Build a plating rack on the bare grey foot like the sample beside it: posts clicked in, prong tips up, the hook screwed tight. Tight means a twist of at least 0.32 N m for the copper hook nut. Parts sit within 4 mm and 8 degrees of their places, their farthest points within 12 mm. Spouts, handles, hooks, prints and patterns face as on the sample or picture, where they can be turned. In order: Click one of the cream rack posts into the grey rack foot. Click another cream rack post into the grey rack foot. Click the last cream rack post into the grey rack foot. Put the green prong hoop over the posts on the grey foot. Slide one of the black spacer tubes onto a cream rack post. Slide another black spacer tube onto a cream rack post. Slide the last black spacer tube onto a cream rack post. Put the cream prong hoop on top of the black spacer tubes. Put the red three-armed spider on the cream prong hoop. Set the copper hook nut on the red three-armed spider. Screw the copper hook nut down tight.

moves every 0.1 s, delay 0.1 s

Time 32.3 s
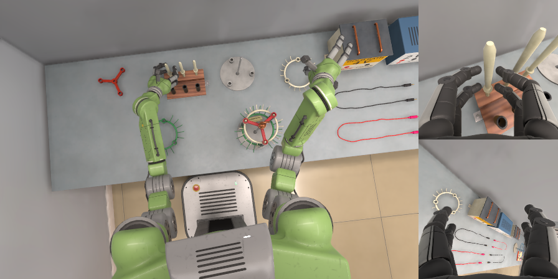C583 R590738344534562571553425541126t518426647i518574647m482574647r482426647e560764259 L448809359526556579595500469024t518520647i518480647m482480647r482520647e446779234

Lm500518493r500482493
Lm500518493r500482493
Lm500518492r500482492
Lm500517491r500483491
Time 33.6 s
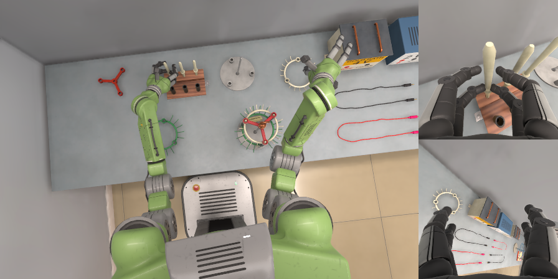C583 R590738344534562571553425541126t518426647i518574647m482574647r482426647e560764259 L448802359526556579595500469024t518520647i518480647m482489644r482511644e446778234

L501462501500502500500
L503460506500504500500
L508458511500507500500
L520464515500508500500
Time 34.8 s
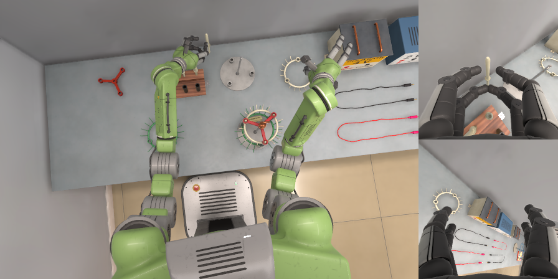C583 R590738344534562571553425541126t518426647i518574647m482574647r482426647e560764259 L485780374545556570584500446024t518520647i518480647m482494642r482505642e453765255

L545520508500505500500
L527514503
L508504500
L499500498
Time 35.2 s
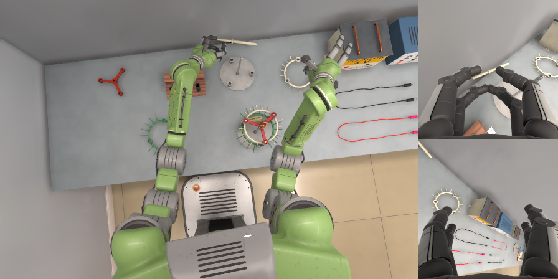C583 R590738344534562571553425541126t518426647i518574647m482574647r482426647e560764259 L500787377549557567581500441024t518520647i518480647m482494642r482505642e459763259

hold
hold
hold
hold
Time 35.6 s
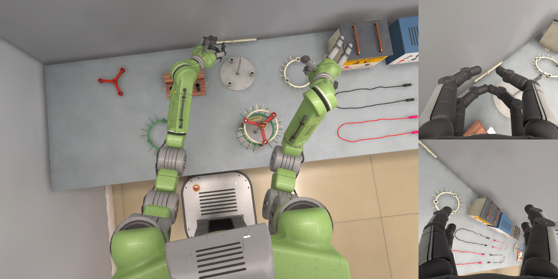C583 R590738344534562571553425541126t518426647i518574647m482574647r482426647e560764259 L500787377549556567581500441024t518520647i518480647m482494642r482505642e459763259

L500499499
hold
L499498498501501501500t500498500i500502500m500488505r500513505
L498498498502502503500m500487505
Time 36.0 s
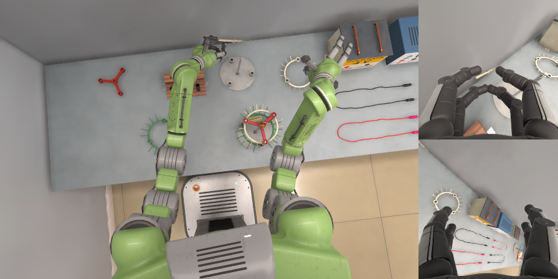C583 R590738344534562571553425541126t518426647i518574647m482574647r482426647e560764259 L500787377549556567581500441024t518520647i518480647m482494642r482505642e459763259

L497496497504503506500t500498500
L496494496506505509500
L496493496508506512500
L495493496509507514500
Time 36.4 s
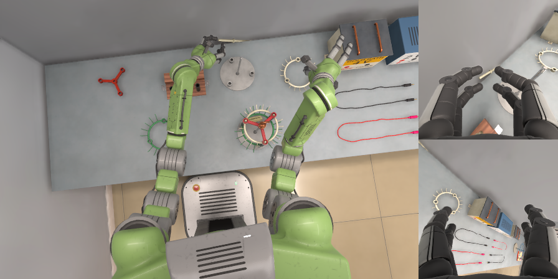C583 R590738344534562571553425541126t518426647i518574647m482574647r482426647e560764259 L499785376547557568577512437020t518518647i518482647m482482647r482518646e459764258

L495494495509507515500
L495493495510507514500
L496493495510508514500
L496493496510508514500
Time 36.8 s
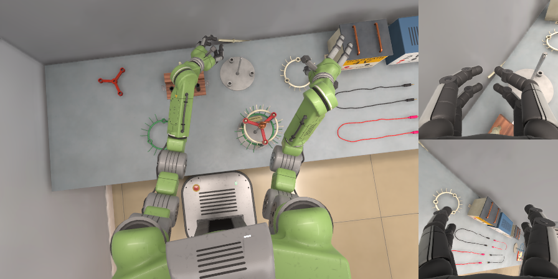C583 R590738344534562571553425541126t518426647i518574647m482574647r482426647e560764259 L497783375542556571565537433020t518518647i518482647m482482647r482518646e459765256

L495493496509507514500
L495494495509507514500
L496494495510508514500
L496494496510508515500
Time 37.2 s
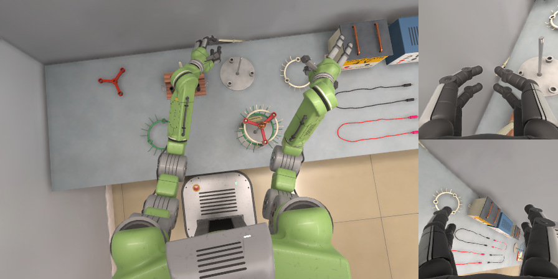C583 R590738344534562571553425541126t518426647i518574647m482574647r482426647e560764259 L495780373538555575547558433020t518518647i518482647m482482647r482518646e459767253

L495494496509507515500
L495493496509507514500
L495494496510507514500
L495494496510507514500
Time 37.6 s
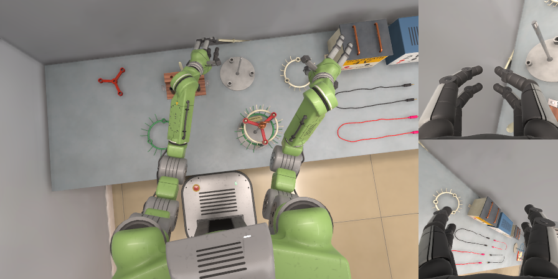C583 R590738344534562571553425541126t518426647i518574647m482574647r482426647e560764259 L494778372535552578525575439020t518518647i518482647m482482647r482518646e459769251

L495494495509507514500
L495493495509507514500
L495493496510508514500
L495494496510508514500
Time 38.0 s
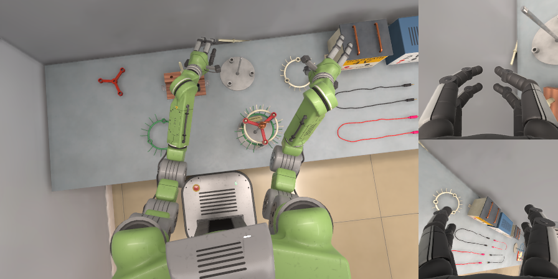C583 R590738344534562571553425541126t518426647i518574647m482574647r482426647e560764259 L492775371533548581502586449020t518518647i518482647m482482647r482518646e459771248

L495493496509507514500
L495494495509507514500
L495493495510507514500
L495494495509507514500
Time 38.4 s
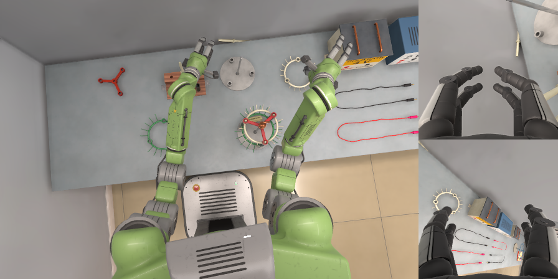C583 R590738344534562571553425541126t518426647i518574647m482574647r482426647e560764259 L490773369533543584478590462020t518518647i518482647m482482647r482518646e458773246

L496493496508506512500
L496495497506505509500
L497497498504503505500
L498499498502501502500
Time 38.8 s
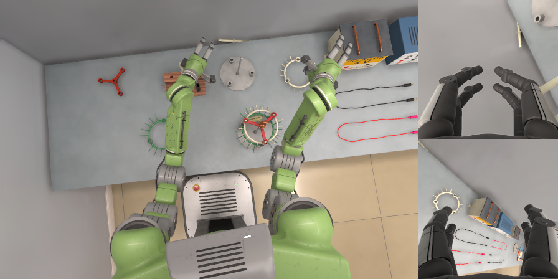C583 R590738344534562571553425541126t518426647i518574647m482574647r482426647e560764259 L488771369533540586461588474020t518518647i518482647m482482647r482518646e457774244

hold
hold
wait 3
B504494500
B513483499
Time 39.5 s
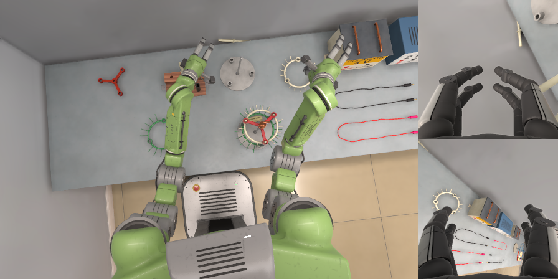C583 R590738344534562571553425541126t518426647i518574647m482574647r482426647e560764259 L488771368533539586460588475020t518518647i518482647m482482647r482518646e457774243

B523470499
B529462498
B529461498
B525466498
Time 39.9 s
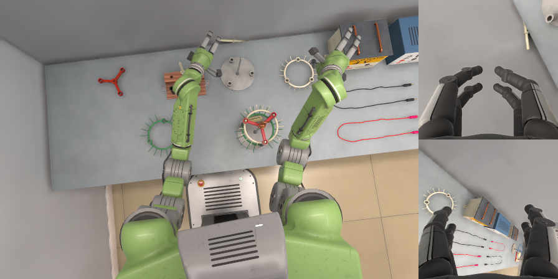C583 R599737352534562571552425540126t518426647i518574647m482574647r482426647e570764268 L497770377534539586461589475020t518518647i518482647m482482647r482518646e467774253

L498498497 B517478499
hold
hold
hold
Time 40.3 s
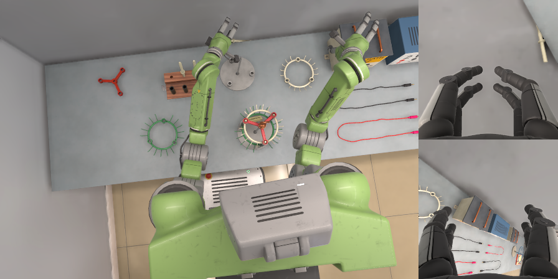C583 R612740363534563570553426541126t518426647i518574647m482574647r482426647e579764277 L510772388533540585460588475020t518518647i518482647m482482647r482518646e476774261

hold
hold
hold
hold
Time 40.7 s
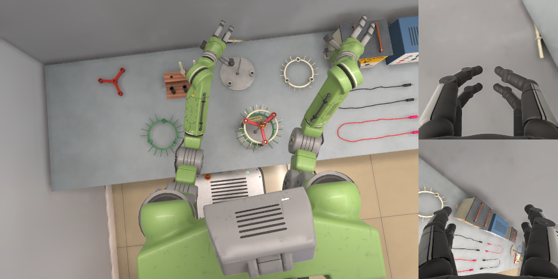C583 R608737360534562571553425540126t518426647i518574647m482574647r482426647e578764276 L506770385534539586461589475020t518518647i518482647m482482647r482518646e476774261

hold
hold
hold
L498505499
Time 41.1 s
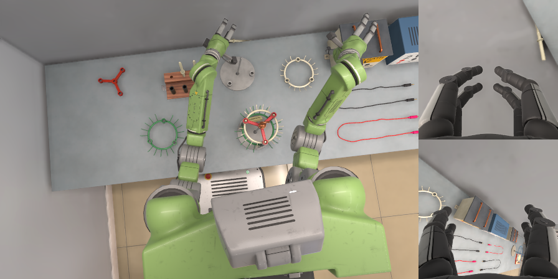C583 R610738361534562571553425540126t518426647i518574647m482574647r482426647e579764277 L508771386534539586460588475020t518518647i518482647m482482647r482518646e476774261

L500514501
L500524502
L499531501
L498534501
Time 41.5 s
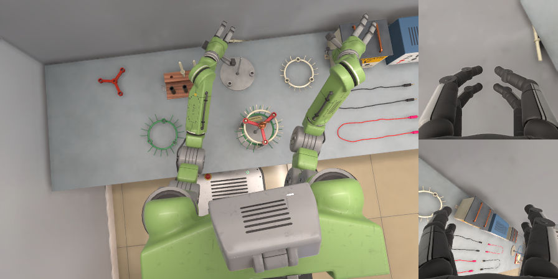C583 R609738361534562571553425540126t518426647i518574647m482574647r482426647e578764277 L508776387534539586460588475020t518518647i518482647m482482647r482518646e476775260

L497534500
L497535500
L498536501
L498536501
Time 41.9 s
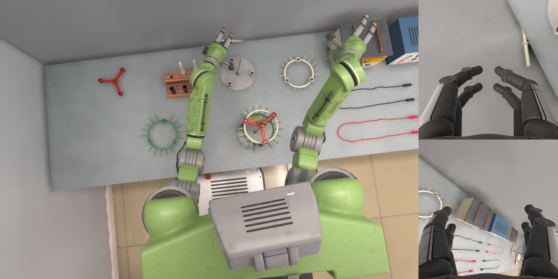C583 R609738361534562571553425540126t518426647i518574647m482574647r482426647e579764277 L507791388534539586460588475020t518518647i518482647m482482647r482518646e475778258

L498535501500500499500
L498534501
L498533501
L498532502
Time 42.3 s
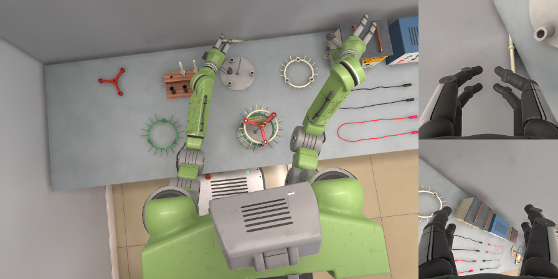C583 R610738361534562571553425540126t518426647i518574647m482574647r482426647e579764277 L506807389534539585461589475020t518518647i518482647m482482647r482518646e475779258

L498529502
L498525502
L498522503
L498517503
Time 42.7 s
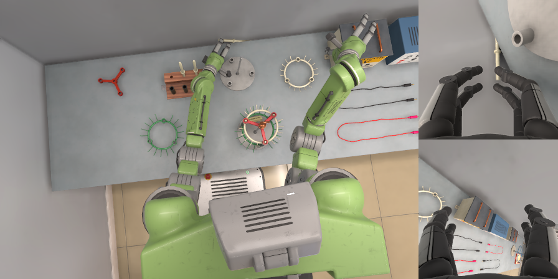C583 R609738361534562571553425540126t518426647i518574647m482574647r482426647e579764277 L506820390534539586461589475020t518518647i518482647m482482647r482518646e475779261

L498512502
L498506500
L499502499
hold
